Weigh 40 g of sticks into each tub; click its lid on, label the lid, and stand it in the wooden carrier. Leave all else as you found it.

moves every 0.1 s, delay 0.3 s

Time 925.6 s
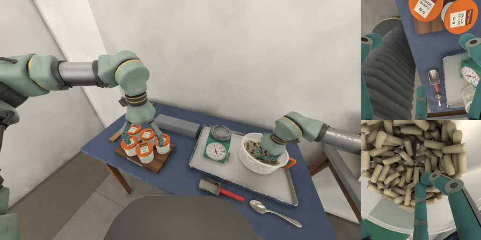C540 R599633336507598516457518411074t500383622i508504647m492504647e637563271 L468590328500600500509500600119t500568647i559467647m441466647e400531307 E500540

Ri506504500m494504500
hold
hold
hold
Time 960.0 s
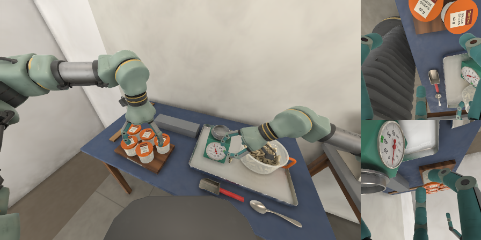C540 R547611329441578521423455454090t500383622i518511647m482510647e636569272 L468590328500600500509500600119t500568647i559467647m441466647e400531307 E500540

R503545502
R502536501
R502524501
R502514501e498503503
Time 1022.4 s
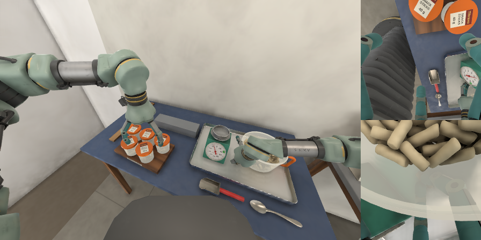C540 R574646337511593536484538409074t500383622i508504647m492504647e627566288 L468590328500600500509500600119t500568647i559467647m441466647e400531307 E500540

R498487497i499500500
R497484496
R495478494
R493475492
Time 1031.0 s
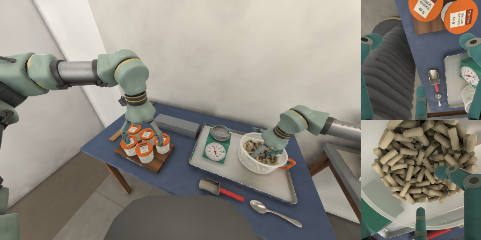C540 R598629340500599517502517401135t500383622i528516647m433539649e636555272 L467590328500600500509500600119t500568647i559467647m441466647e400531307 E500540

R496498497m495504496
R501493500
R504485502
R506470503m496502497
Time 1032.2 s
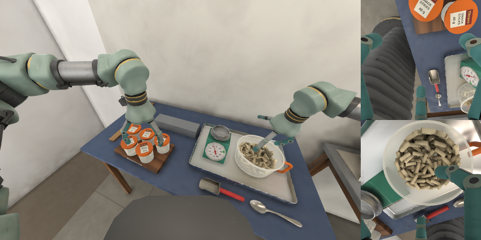C540 R598607339500599517502517402142t500383622i528516647m419548640e637549270 L468590328500600500509500600119t500568647i559467647m441466647e400531307 E500540

R499498497t500516512i527516501m518489507
R498493488t500532522i543525500m511493507
R497487478t500529519m508495506
R495481466i524514497
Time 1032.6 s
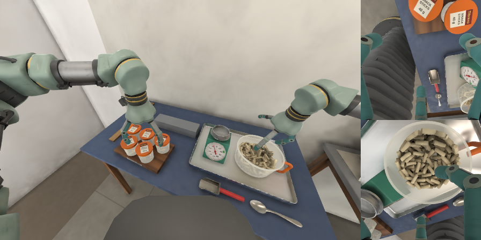C540 R598607339500599517502517401142t500387626i528516647m419547640e636548270 L468590328500600500509500600119t500568647i559467647m441466647e400531307 E500540

R495477458
R494475453
R494474452
R494475452
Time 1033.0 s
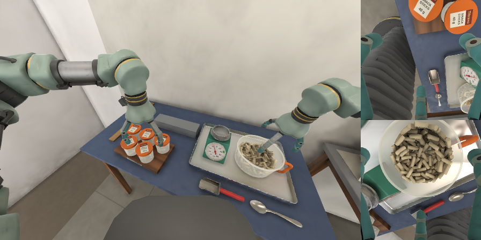C540 R597603332500599517502517402142t500417646i569540647m429541646e638548266 L468590328500600500509500600119t500568647i559467647m441466647e400530307 E500540

R494475452
R494475452
R494475453
R495477458
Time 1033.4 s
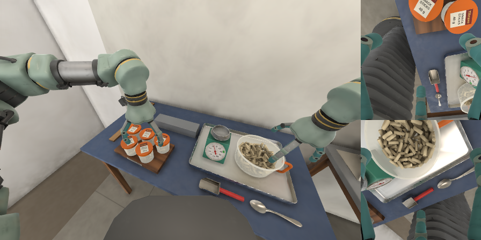C540 R595595316500598518502518402142t500418646i571541647m429541647e642549256 L467590328500600500509500600119t500568647i559467647m441466647e400531307 E500540

R495481465
R497487477
hold
hold
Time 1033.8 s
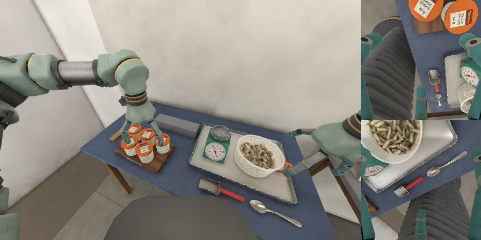C540 R594587301500598518502518402142t500418646i571541647m429541647e644551248 L467590328500600500509500600119t500568647i559467647m441466647e400531307 E500540

hold
hold
hold
hold
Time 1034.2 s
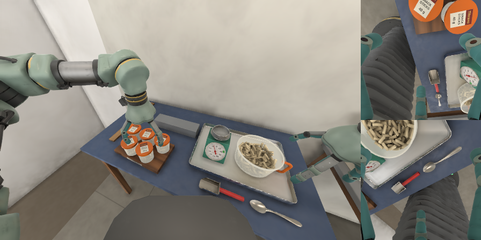C540 R593585297500599517502517401142t500418646i571541647m429541647e644552245 L467590329500600500509500600119t500568647i559467647m441466647e400531307 E500540

hold
hold
hold
hold
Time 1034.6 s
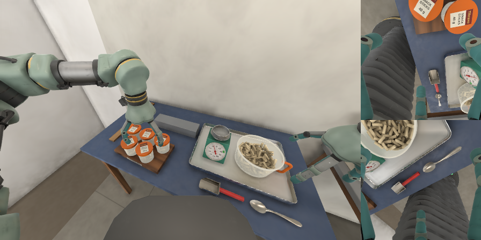C540 R593585297500599517502517401142t500418646i571541647m429541647e644552246 L468590328500600500509500600119t500568647i559467647m441466647e400531307 E500540

hold
hold
hold
hold
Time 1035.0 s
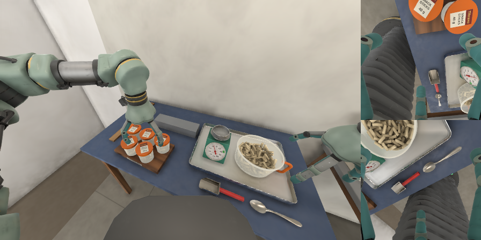C540 R593585297500599517502517401142t500418646i571541647m429541647e644552246 L468590328500600500509500600119t500568647i559467647m441466647e400531307 E500540

done
